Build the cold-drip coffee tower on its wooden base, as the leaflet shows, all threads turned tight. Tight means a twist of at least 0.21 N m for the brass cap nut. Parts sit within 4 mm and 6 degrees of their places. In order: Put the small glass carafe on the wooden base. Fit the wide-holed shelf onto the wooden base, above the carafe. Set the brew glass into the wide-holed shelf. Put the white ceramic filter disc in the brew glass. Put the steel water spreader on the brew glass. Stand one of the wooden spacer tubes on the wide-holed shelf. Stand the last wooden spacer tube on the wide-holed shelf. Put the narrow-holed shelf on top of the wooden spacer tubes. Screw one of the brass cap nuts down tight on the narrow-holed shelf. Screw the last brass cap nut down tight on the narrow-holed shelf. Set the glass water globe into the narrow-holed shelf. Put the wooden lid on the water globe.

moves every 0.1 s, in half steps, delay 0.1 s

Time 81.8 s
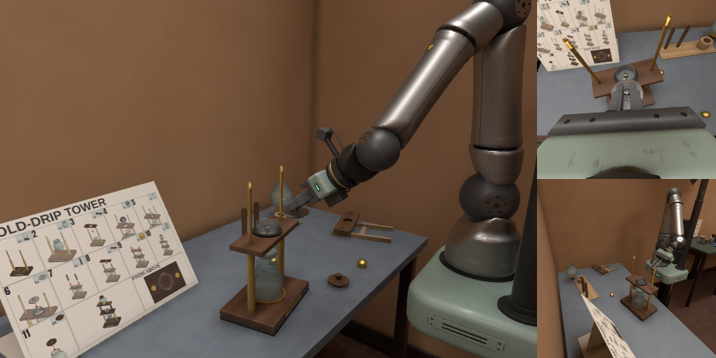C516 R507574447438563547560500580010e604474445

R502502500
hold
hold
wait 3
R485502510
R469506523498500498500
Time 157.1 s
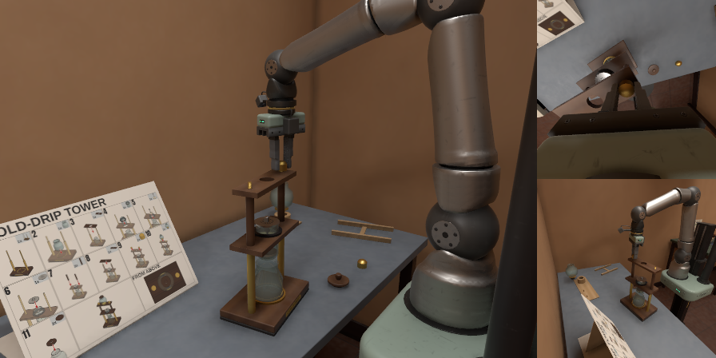C516 R502559475500600500579500561027e568475418

R500500500500528500500
R500500500500558500500
R500500500500582500500
R500500500500598500500
R500500500500606500500
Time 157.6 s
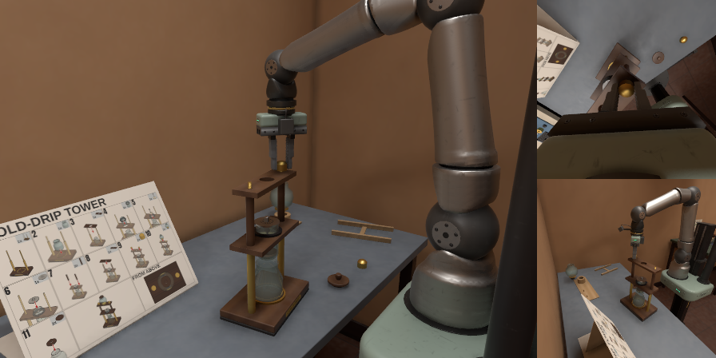C516 R502559475500600500599500516027e568475418

R500500500500608500500
R500500500500608500500
R500500500500608500500
R500500500500608500500
R500500500500608500500
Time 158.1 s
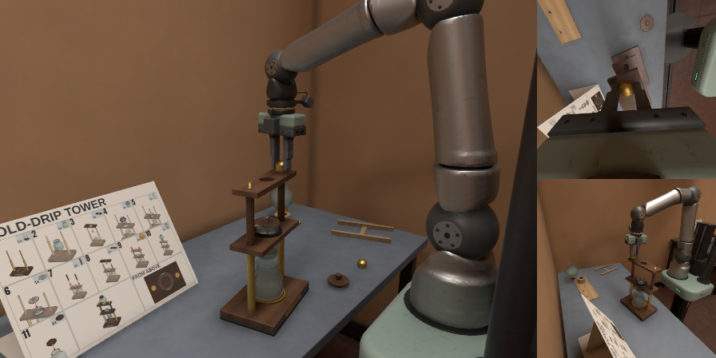C516 R502559475500600500565500424027e568475418

R500500500502608500500
R500500500502608500500
R500500500500608500500
R500500500500608500500
R500500500500608500500
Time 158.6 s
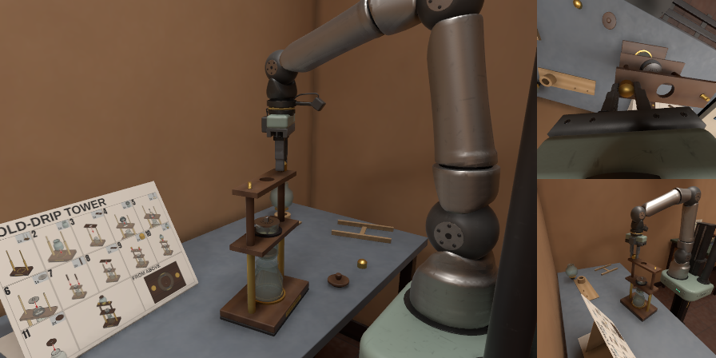C516 R502559475500600500467500406027e568475418

R500500500500608500500
R500500500500608500500
R500500500500608500500
R500500500500608500500
R500500500500608500500
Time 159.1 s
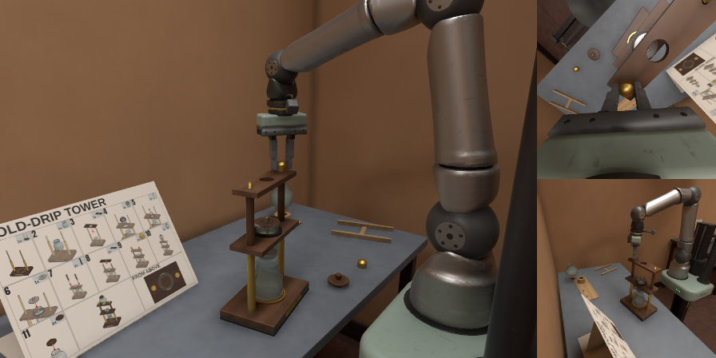C516 R502559475500600500402500480027e568475418

R500500500500608498500
R500500500500608498500
R500500500500608500500
R500500500500608500500
R500500500500608498500
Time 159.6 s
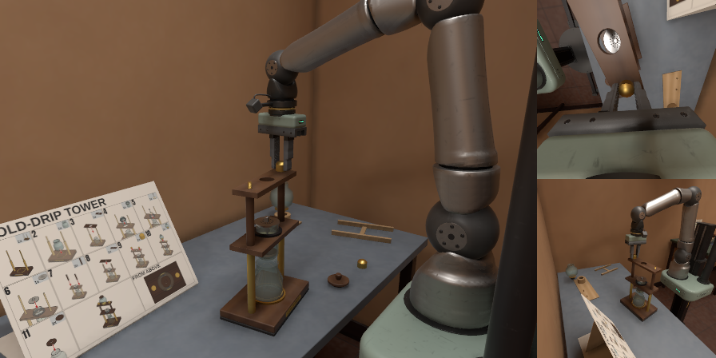C516 R502559475500600500432500574026e567475417

R500500500500608498500
R500500500500608500500
R500500500500604500500
R500500500500580500500
R500500500500554500500
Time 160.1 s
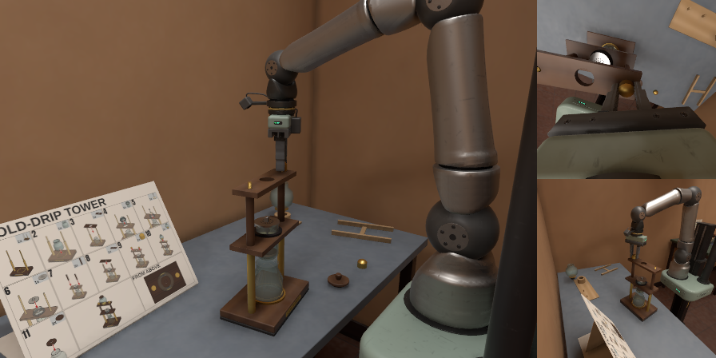C516 R502559475500600500525500597027e567475417

R500500500500528500500
hold
hold
R500500500500500500511
hold
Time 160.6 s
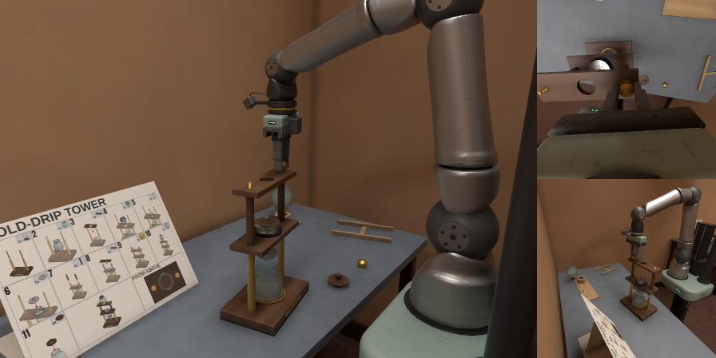C516 R502559475500600500542500591027e567475417

hold
hold
R500500500500496500500
R500500500500472500500
R500500500500444500500
R502500500500418500500
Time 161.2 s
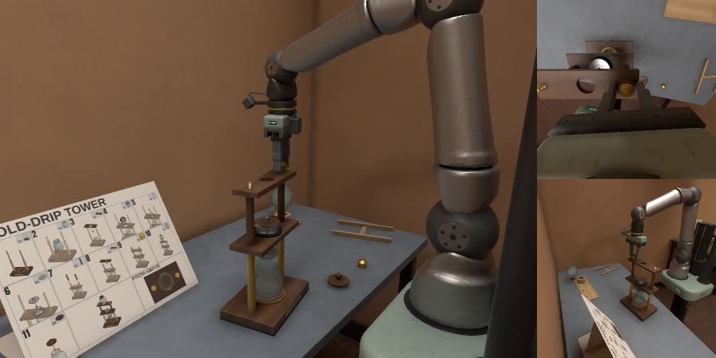C516 R502559475500600500533500594038e567475417

R500500500500400500500
R500500500500394500500
R500500500500392500500
R500500500500392500500
R500500500500392500500
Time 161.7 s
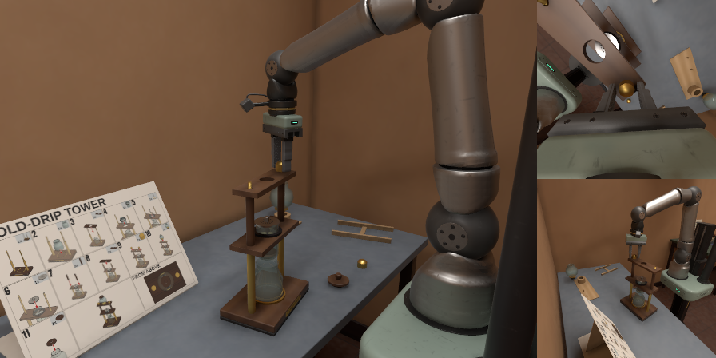C516 R502559475500600500445500584038e567475417

R500500500500392500500
R500500500500392500500
R500500500500392498500
R500500500500392498500
R500500500500394500500
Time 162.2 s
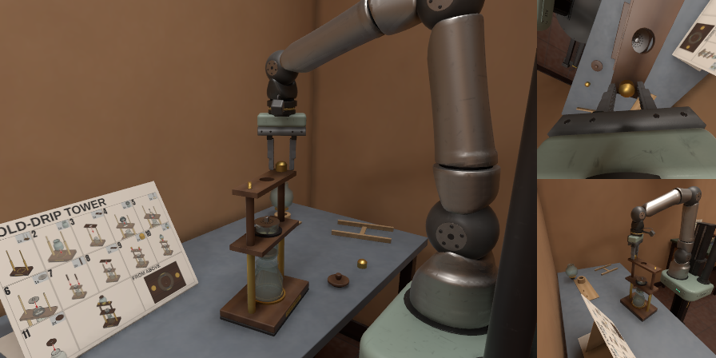C516 R502559475500600500400500495038e567475417

R500500500500394500500
R500500500500392500500
R500500500500392500500
R500500500500392500500
R500500500500392500500
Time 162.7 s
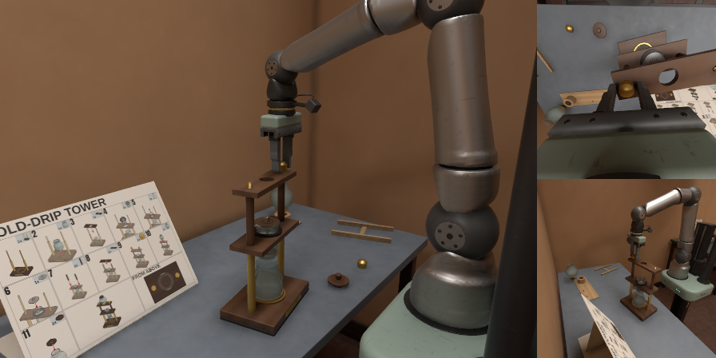C516 R502559475500600500452500412038e568475417

R500500500500392500500
R500500500500392500500
R500500500500392500500
R500500500500392500500
R500500500500394500500
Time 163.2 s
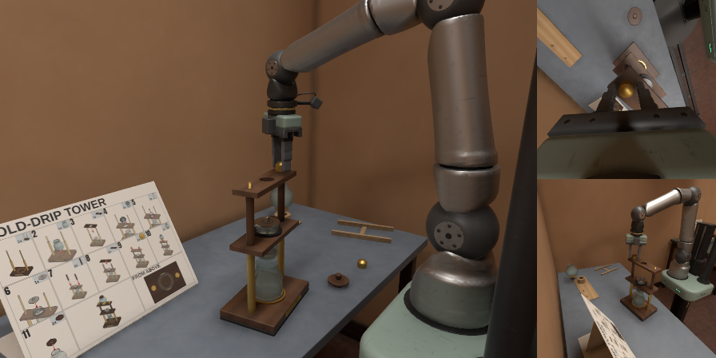C516 R502559475500600500551500414038e568475418

R500500500500392500500
R500500500500392500500
R500500500500394500500
R500500500500394500500
R500500500500396500500
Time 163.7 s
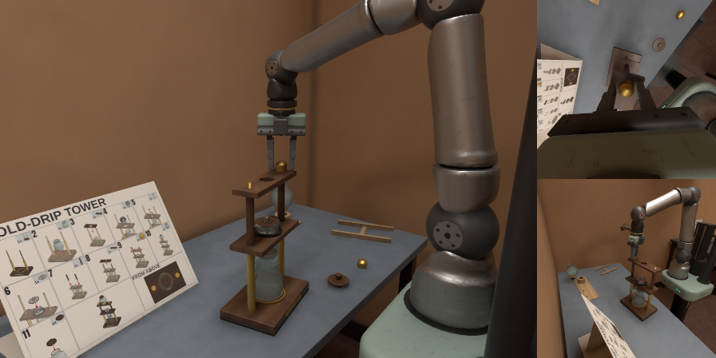C516 R502559475500600500600500500038e568475418

R500500500500418500500
R500500500500446500500
R500500500500472500500
hold
hold
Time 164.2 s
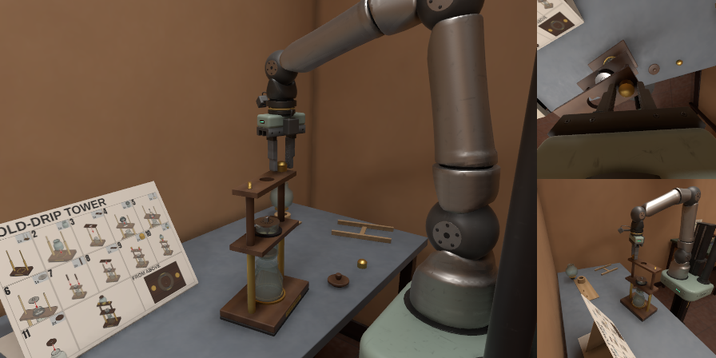C516 R502559475500600500579500561038e568475418

R500500500500502500477
hold
R500500500500500500500
hold
hold
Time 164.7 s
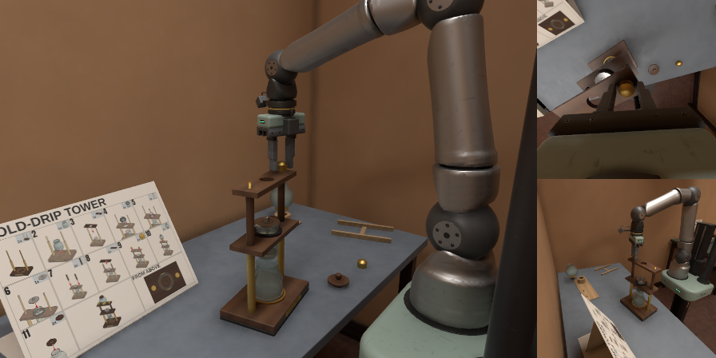C516 R502559475500600500579500561038e568475418

hold
R500500500500504500500
R500500500500528500500
R500500500500558500500
R500500500500582500500
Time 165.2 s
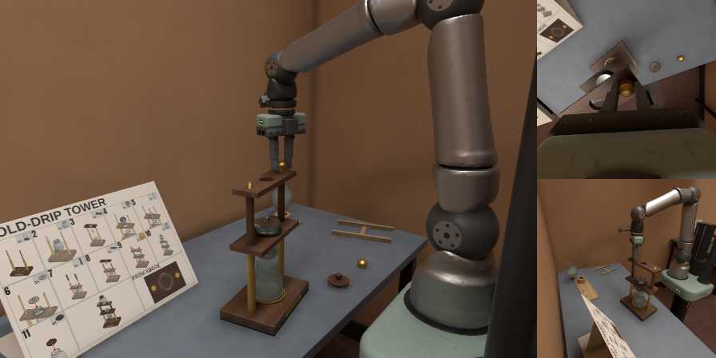C516 R502559475500600500588500548027e568475418

R500500500500598500500
R500500500500606500500
R500500500500608500500
R500500500500608500500
R500500500500608500500
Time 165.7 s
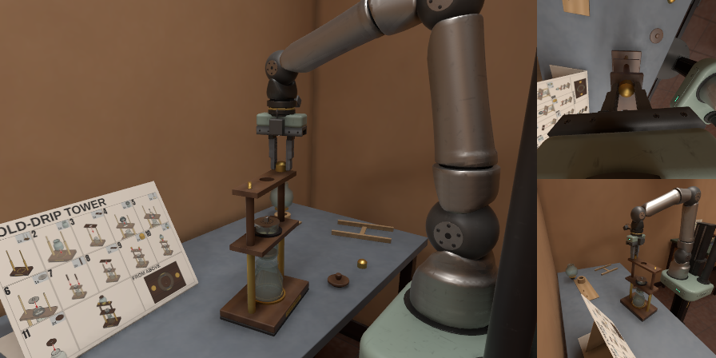C516 R502559475500600500590500456027e568475418

R500500500500608500500
R500500500500608498500
R500500500500608498500
R500500500500608500500
R500500500500608500500
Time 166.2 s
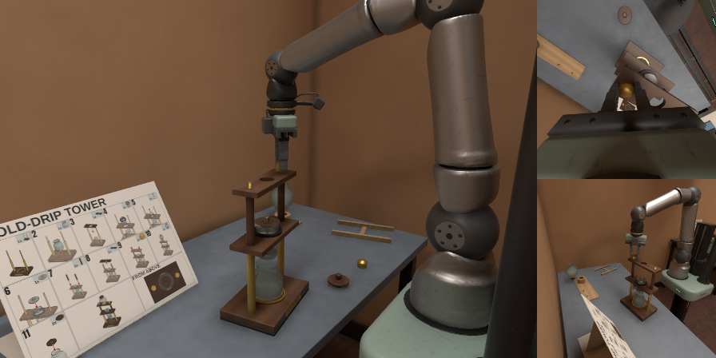C516 R502559475500600500508500400027e568475418

R500500500500608500500
R500500500500608500500
R500500500500608500500
R500500500500608500500
R500500500500608500500
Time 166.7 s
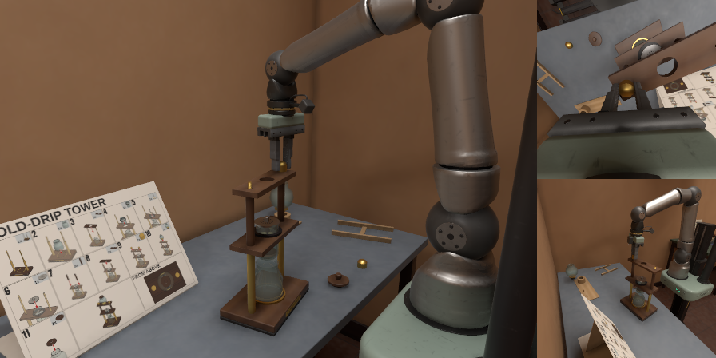C516 R502559475500600500419500442027e567475417

R500500500500608500500
R500500500500608500500
R500500500500608500500
R500500500500608500500
R500500500500608500500
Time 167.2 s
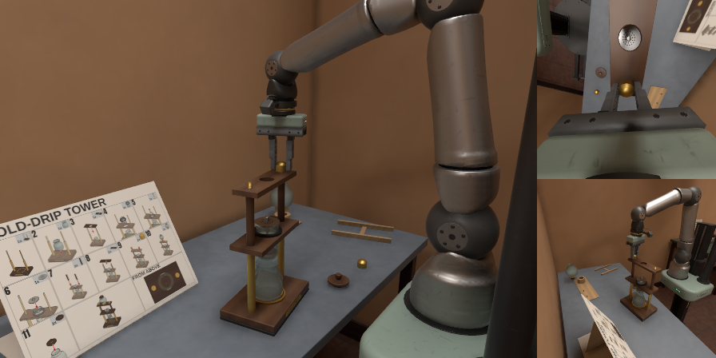C516 R502559475500600500409500540027e567475417

R500500500500608500500
R500500500500608500500
R500500500500608500500
R500500500500608500500
R500500500500604500500
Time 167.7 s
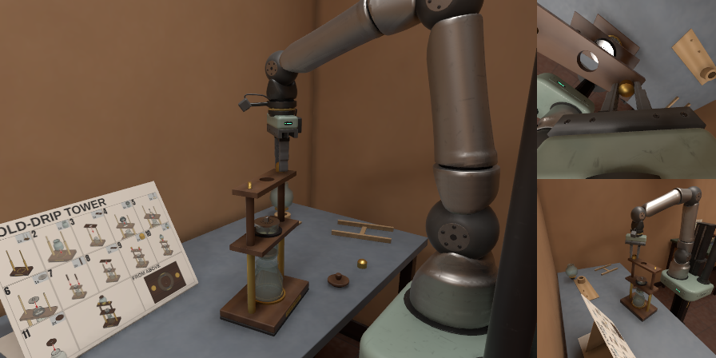C516 R502559475500600500488500599027e567475417

R500500500500582500500
R500500500500554500500
R500500500500528500500
hold
hold
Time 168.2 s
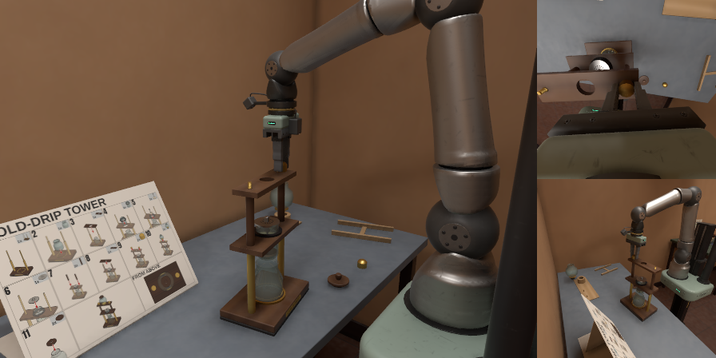C516 R502559475500600500542500591027e567475417

R500500500500500500511
hold
hold
hold
R500500500500494500500
R500500500500470500500
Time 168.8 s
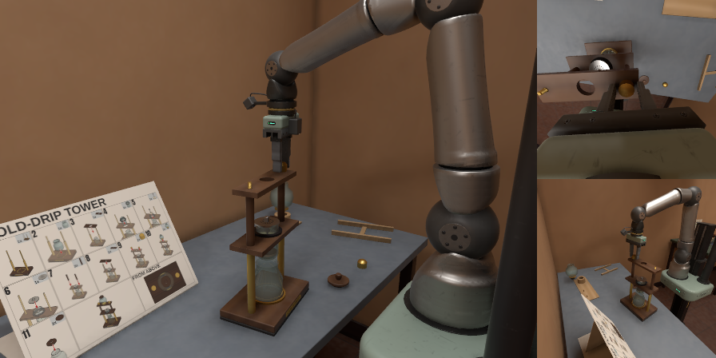C516 R502559475500600500542500591038e567475417

R500500500500444500500
R500500500500418500500
R500500500500400500500
R500500500500394500500
R500500500500392500500
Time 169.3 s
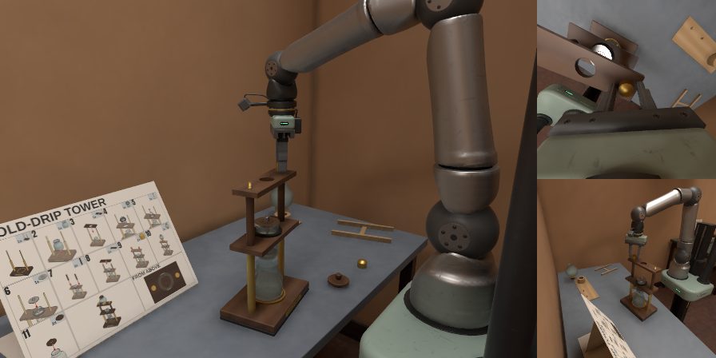C516 R502559475500600500483500599038e567475417

R500500500500392500500
R500500500500392500500
R500500500500394500500
R500500500500392500500
R500500500500392498500
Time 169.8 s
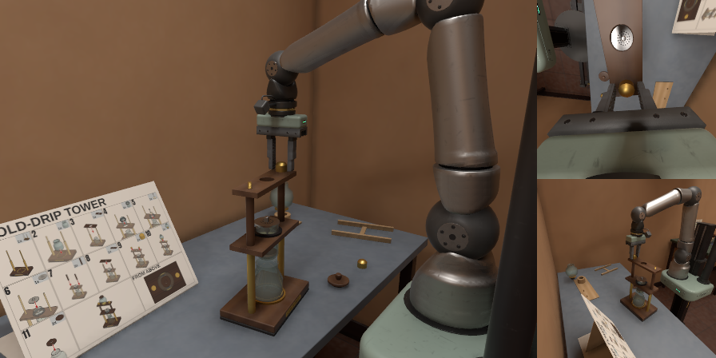C516 R502559475500600500407500536038e567475417

R500500500500392498500
R500500500498392500500
R500500500498392500500
R500500500500392500500
R500500500500394500500
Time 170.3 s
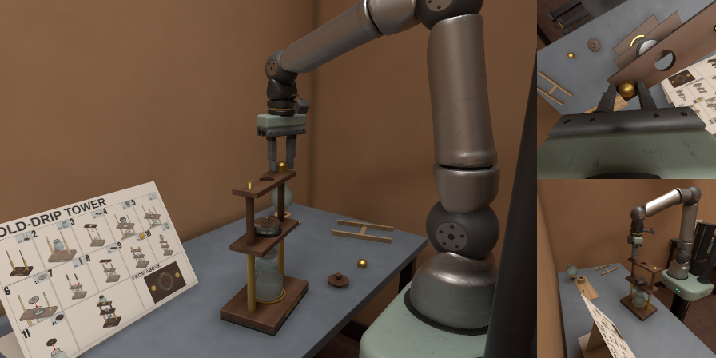C516 R502559475500600500421500438038e567475418

R502500500500392500500
R500500500500392500500
R500500500500392500500
R500500500500392500500
R500500500500392500500
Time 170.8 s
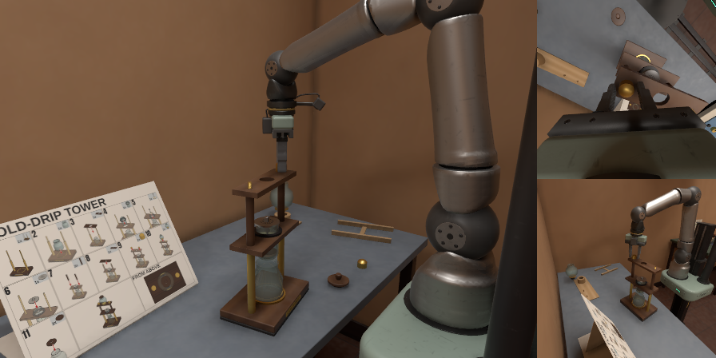C516 R502559475500600500513500401038e567475418

R500500500500392500500
R500500500500392500500
R500500500500394500500
R500500500500394500500
R500500500500392500500
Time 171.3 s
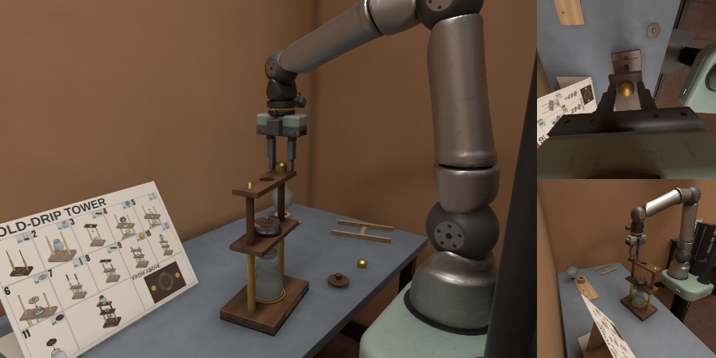C516 R502559475500600500591500460038e568475418

R500500500500392500500
R500500500500396500500
R500500500500418500500
R500500500500446500500
R500500500500472500500
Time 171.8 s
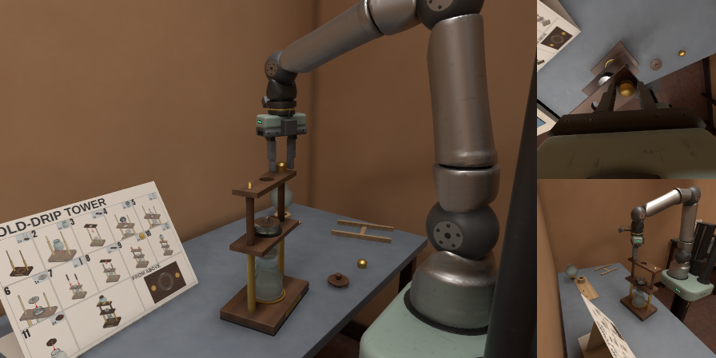C516 R502559475500600500586500551038e568475418

hold
hold
R500500500500502500477
hold
hold
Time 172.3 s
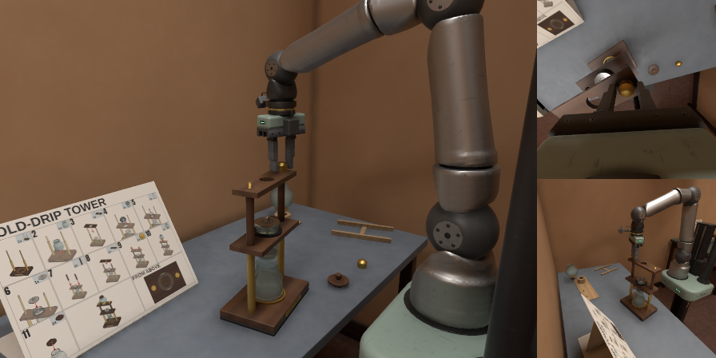C516 R502559475500600500579499561027e568475418

hold
R500500500500504500500
R500500500500528500500
R500500500500556500500
R500500500500582500500
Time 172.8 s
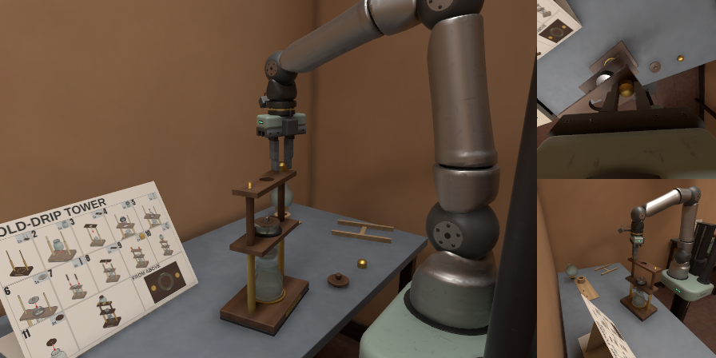C516 R502559475500600500588500548026e568475418

R500500500500600500500
R500500500500606500500
R500500500500608500500
R500500500500608500500
R500500500500608500500
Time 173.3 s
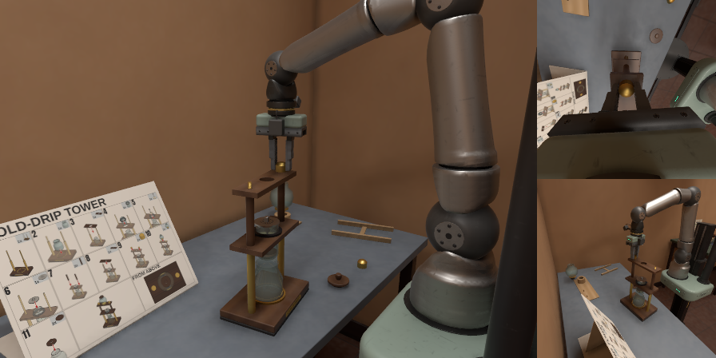C516 R502559475500600500590500456026e567475418

R500500500500608500500
R502500500500608500500
R502500500502608500500
R502500500502608500500
R502500500500608500500
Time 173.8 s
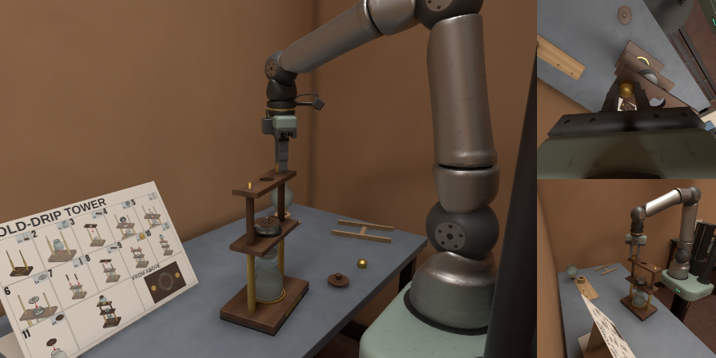C516 R502559475500600500508500400026e567475418

R502500500500608500500
R502500500500608500500
R502500500500608500500
R502500500500608500500
R502500500500608498500
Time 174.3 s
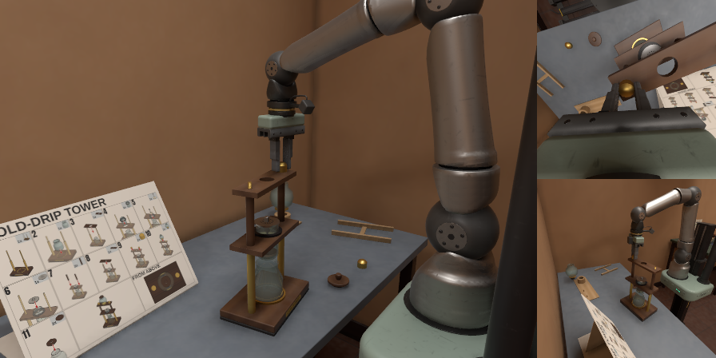C516 R502559475500600500418500442026e567475417

R502500500500608498500
R502500500500608498500
R500500500500608498500
R500500500500608498500
R500500500500606498500
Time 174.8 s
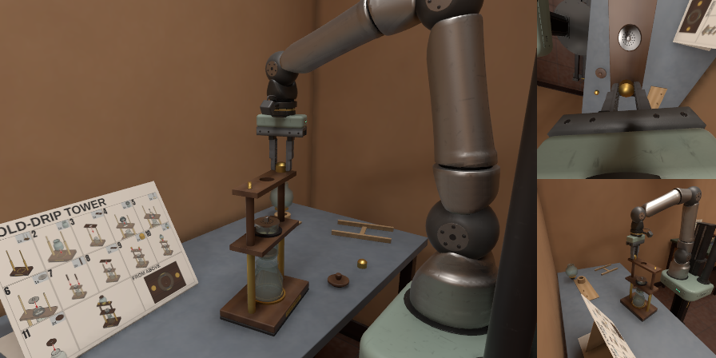C516 R502559475500600500409500541026e567475417

R500500500500608498500
R500500500500608498500
R500500500500608500500
R500500500500608500500
R500500500500604500500
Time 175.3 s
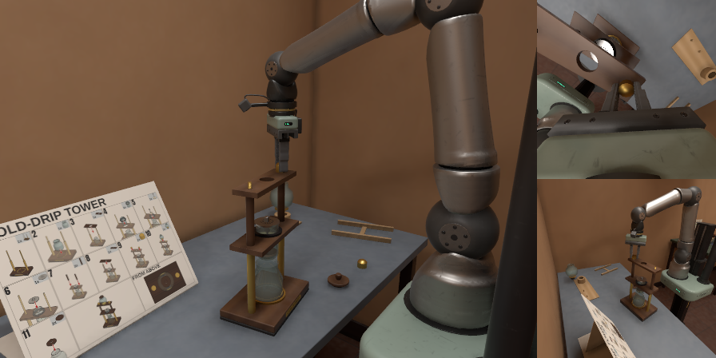C516 R502559475500600500488500599026e567475417

R500500500500582500500
R500500500500554500500
R500500500500528500500
hold
hold
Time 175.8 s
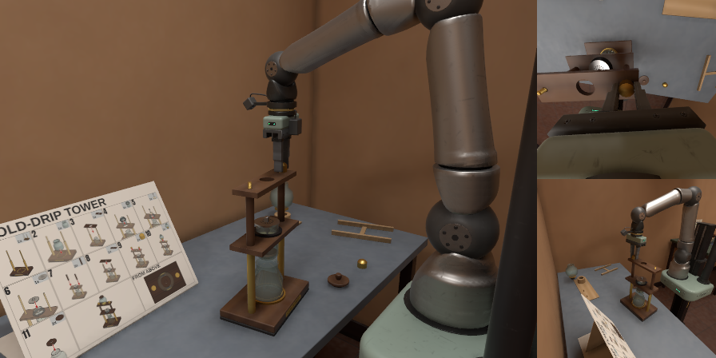C516 R502559475500600500542500591026e567475417

R500500500500500500512
hold
hold
hold
R500500500500494500500
R500500500500470500500
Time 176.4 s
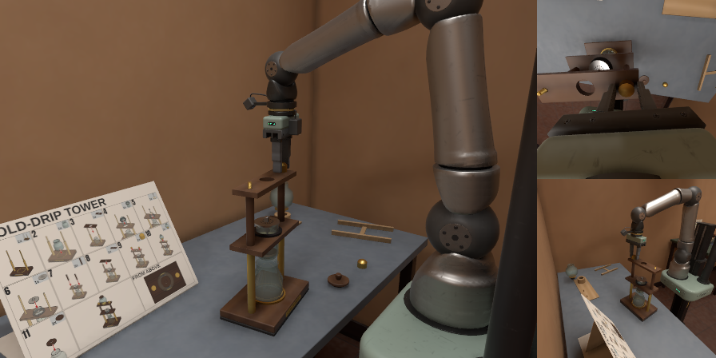C516 R502559475500600500542500591038e567475417

R500500500500444500500
R500500500500418500500
R500500500500400500500
R500500500500394500500
R500500500500392500500
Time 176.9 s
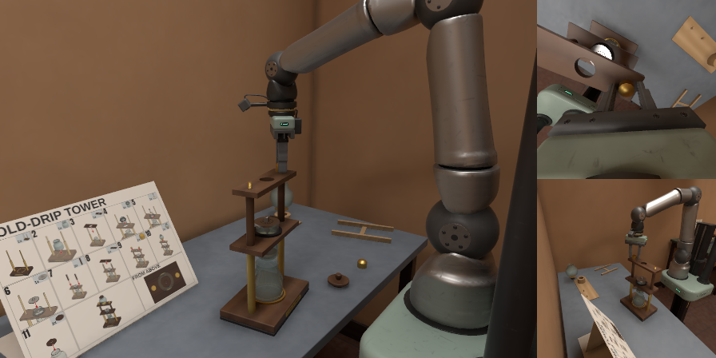C516 R502559475500600500483500599038e567475417

R500500500500392500500
R500500500500394500500
R500500500500392500500
R500500500500392498500
R500500500500392498500
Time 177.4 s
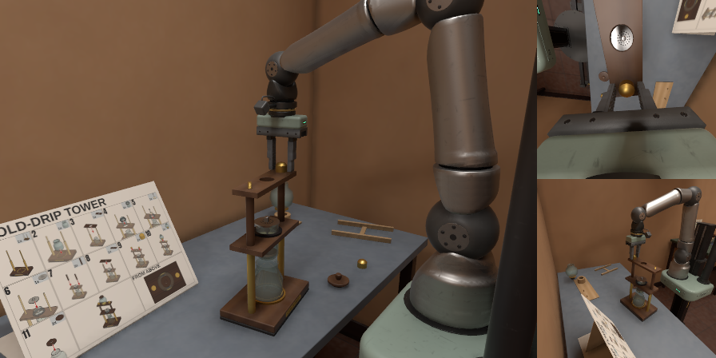C516 R502559475500600500407500536038e567475417

R500500500498392500500
R500500500498392500500
R500500500500394500500
R500500500500394500500
R500500500500392500500
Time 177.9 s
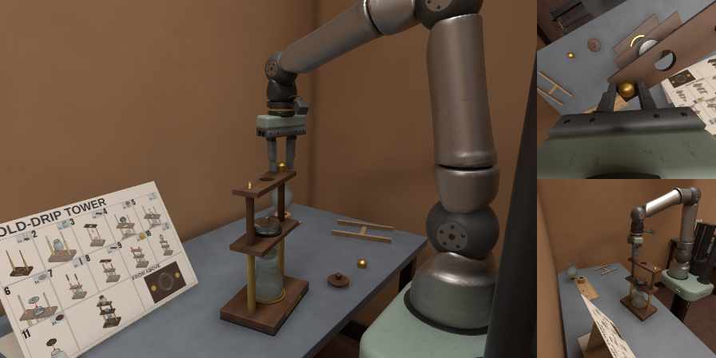C516 R502559475500600500421500438038e567475417

R500500500500392500500
R500500500500392500500
R500500500500392500500
R500500500500392500500
R500500500500392500500
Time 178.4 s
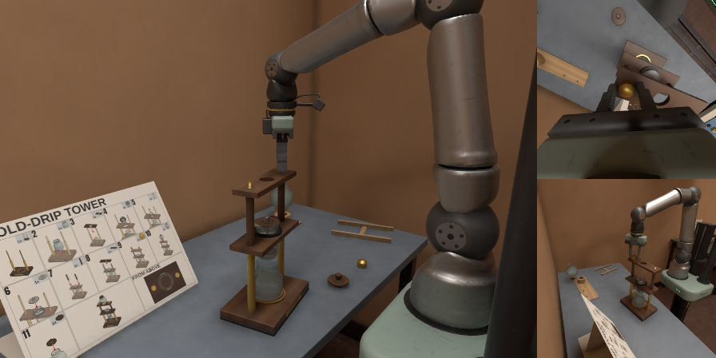C516 R502559475500600500513500401038e567475418

R500500500500394500500
R500500500500394500500
R500500500500392500500
R500500500500392500500
R500500500500392500500
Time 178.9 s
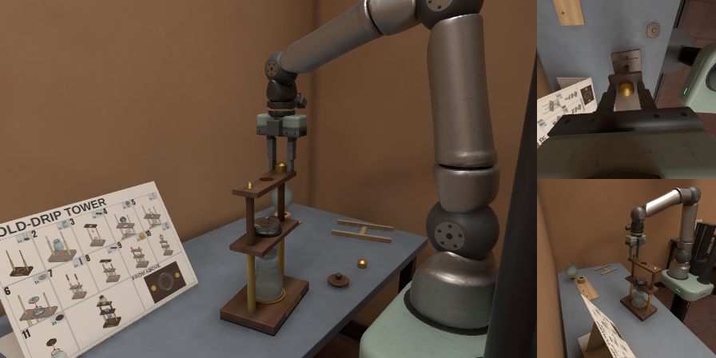C516 R502559475500600500591500459038e567475418

R500500500500392500500
R500500500500396500500
R500500500500418500500
R500500500500446500500
R500500500500472500500
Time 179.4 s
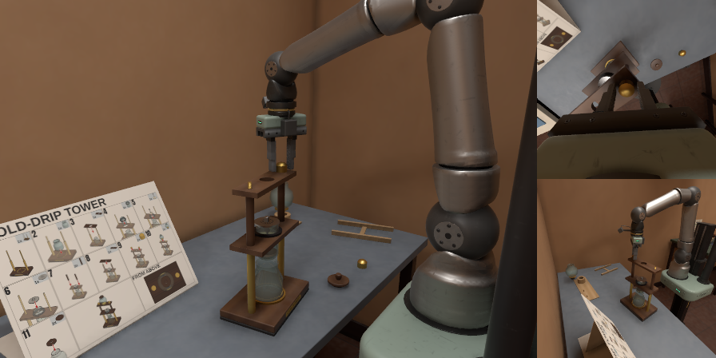C516 R502559475500600500586500551038e568475418

hold
hold
R500500502500500500494
hold
hold
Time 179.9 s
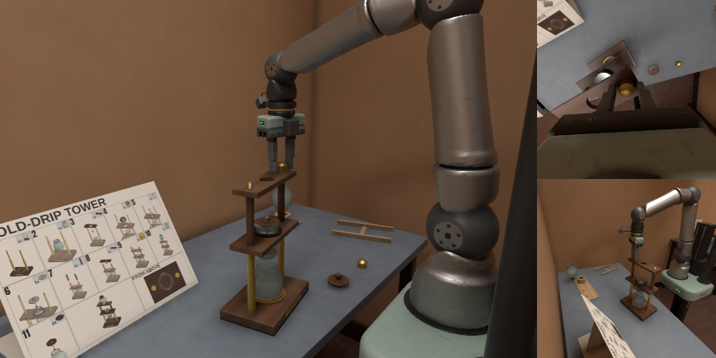C516 R502559475500600500579500561036e568475418

R500500500500502500494
hold
R502500500500500500494
hold
R502500500500500500494
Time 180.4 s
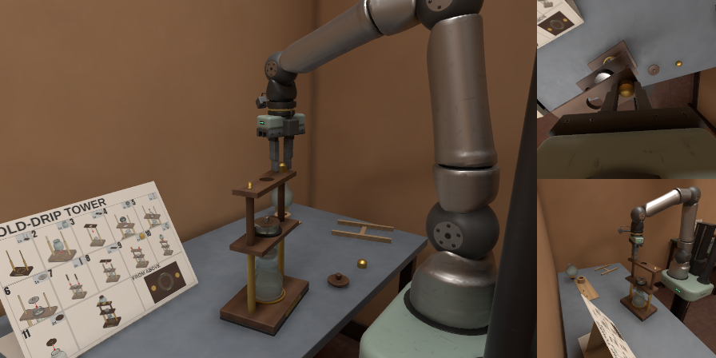C516 R502559475500600500579500561027e568475418

R502500500500504500500
R502500500500528500500
R502500500500556500500
R502500500500582500500
R502500500500600500500
